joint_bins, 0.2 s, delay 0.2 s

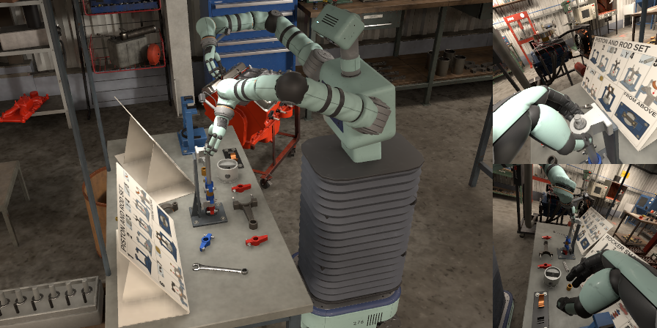R joints 118 94 -107 84 -54 97 111, 454 -339 337, -39 27 -88, 57 82 0, 25, tips 13 20 105, 20 58 105, 6 58 106. L joints 125 38 -107 91 -134 116 -48, 581 121 267, 48 -1 -88, -1 -100 0, 23, tips 13 -20 104, 20 -55 105, 5 -56 106. Torso joints 217. Base. Camera 755 1500 1074, -18 -83 -53, -97 22 -2

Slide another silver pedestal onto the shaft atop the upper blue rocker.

128 128 128 128 128 128 128 81 128 128 128 128 128 128 128 128 128 128 128 128 128 128 128 128 25 128 128 128 128 128 128 128 128 128 128 128 128 128
